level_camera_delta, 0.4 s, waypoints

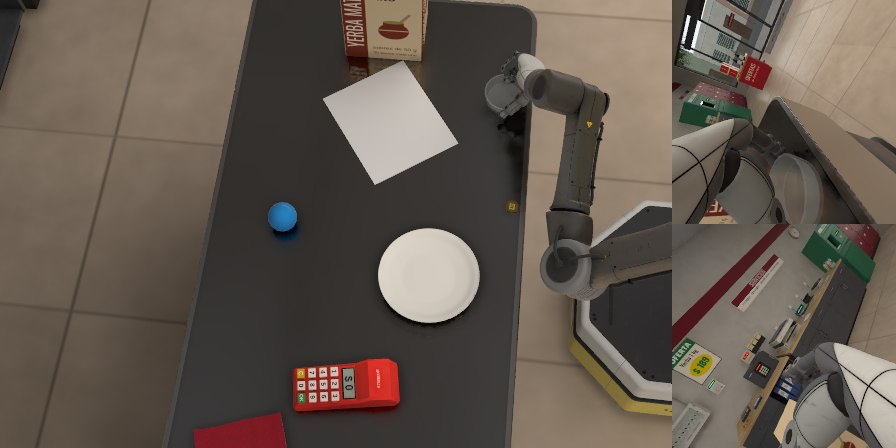R 273 1423 1312, -90 4 -44, -43 12 89, 104, tips 9 -10 133, 25 112 135, 7 113 135, -11 113 131. L 243 1845 1136, -46 88 7, -15 0 -99, 96, tips 9 6 134, 25 -109 136, 6 -103 135, -11 -43 71. Camera 1872, -6 91 41, 100 7 0

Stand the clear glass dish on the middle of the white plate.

R500500500500500500500 L500500500500500500498t500501500i500497499m500508500r500500500
